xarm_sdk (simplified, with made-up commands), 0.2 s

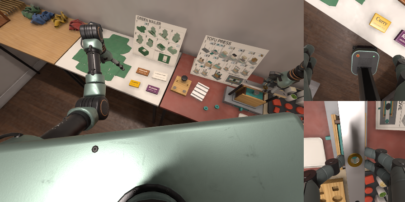R 385 -743 217, 11 -5 -99, 86 -49 12, 27, tips 0 -22 144, 12 22 146, -12 22 146. L 590 192 265, 0 0 -100, 0 -100 0, 126, tips 0 75 145, 12 -74 147, -12 -74 147. Base. Camera 113 -10 832, 39 -4 -92, -11 -99 0
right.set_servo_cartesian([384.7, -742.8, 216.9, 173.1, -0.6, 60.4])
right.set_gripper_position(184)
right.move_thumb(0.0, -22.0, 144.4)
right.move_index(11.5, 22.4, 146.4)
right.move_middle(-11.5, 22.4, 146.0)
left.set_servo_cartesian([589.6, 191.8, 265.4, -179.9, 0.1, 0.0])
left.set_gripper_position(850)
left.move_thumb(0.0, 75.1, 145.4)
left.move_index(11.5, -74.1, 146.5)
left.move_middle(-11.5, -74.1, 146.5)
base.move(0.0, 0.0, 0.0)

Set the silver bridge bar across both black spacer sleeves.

right.set_servo_cartesian([384.9, -742.3, 212.1, 173.1, -0.6, 60.4])
right.set_gripper_position(86)
right.move_thumb(0.0, 9.0, 128.4)
right.move_index(11.5, -5.8, 134.6)
right.move_middle(-11.5, -4.4, 134.2)
left.set_servo_cartesian([589.5, 192.3, 265.3, -179.9, 0.1, 0.0])
base.move(0.2, -0.2, 0.0)
